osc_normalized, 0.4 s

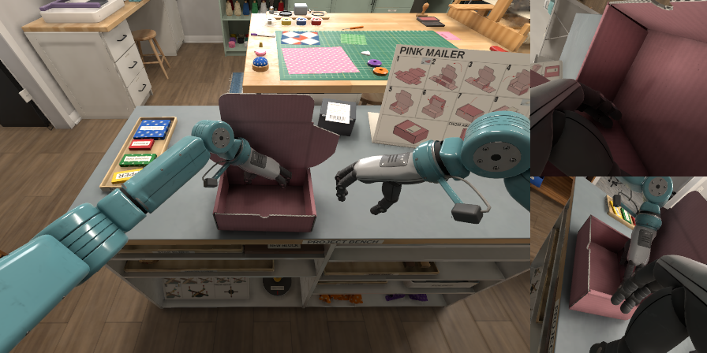R 437 -188 946, 3 4 -100, 52 86 6, 50, tips 15 14 125, 21 79 125, 4 79 126. L 583 -2 834, 33 -4 -94, 12 99 0, 80, tips 15 1 124, 21 -95 125, 4 -94 125. Base. Head 0 48. Camera 158 0 1330, 67 0 -74, 0 -100 0

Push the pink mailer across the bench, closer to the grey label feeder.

[0.051, 0.010, 0.012, 0.000, 0.002, -0.112, -0.04, 0.000, 0.000, 0.000, 0.000, 0.000, 0.000, 0.000, 0.000, 0.000, 0.028, 0.005, 0.081, -0.001, 0.002, 0.016, -0.66, 0.000, 0.000, 0.000, 0.000, 0.000, 0.000, 0.000, 0.000, 0.000, 0.000, 0.000, 0.000, 0.000, 0.000]
